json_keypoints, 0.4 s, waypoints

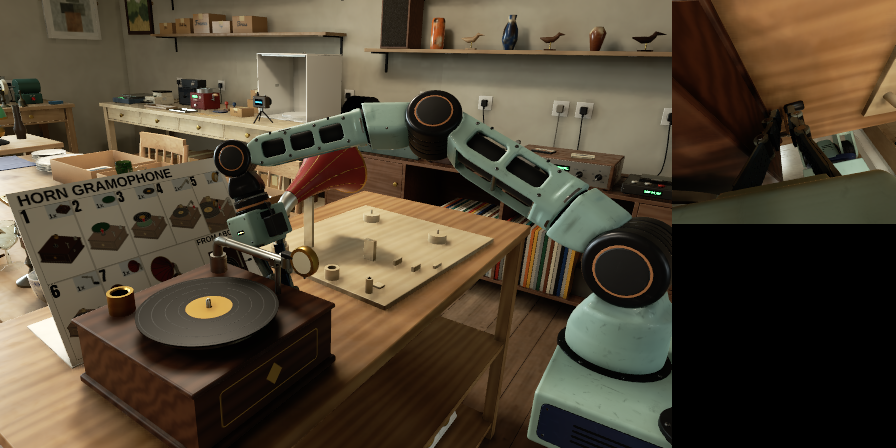R 540 143 854, -42 1 -91, -2 -100 0, 13. Base. Camera 17 746 1291, 54 -78 -33, -82 -57 2
{"arm": {"points": [589.5, 141.9, 962.9, 540.0, 159.2, 853.7, 539.4, 126.2, 853.7]}, "base": [0.0, 0.0, 0.000]}

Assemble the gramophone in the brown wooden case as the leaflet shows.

{"arm": {"points": [606.8, 134.6, 1012.4, 557.3, 151.7, 903.2, 556.6, 118.7, 903.3]}, "base": [-0.1, -0.1, 0.000]}
